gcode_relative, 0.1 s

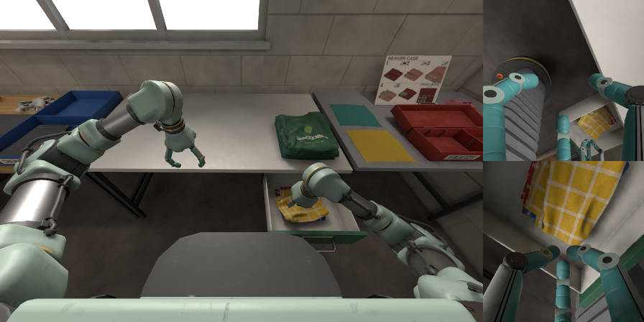R 409 -220 840, 21 0 -98, -98 0 -21, 11, tips 0 -14 147, 12 7 147, -12 6 146. L 488 182 1013, 9 -3 -100, 100 0 9, 73, tips 0 45 147, 39 -22 147, -39 -22 147. Base. Head 0 49. Camera 104 0 1442, 66 0 -75, 0 -100 0

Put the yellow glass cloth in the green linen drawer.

T1 G91 G1 X0.1 Y0.0 Z8.3 A0.0 B0.0 C0.0 S11.9
T2 G91 G1 X-0.3 Y0.4 Z8.3 A0.0 B0.0 C0.0 S73.7
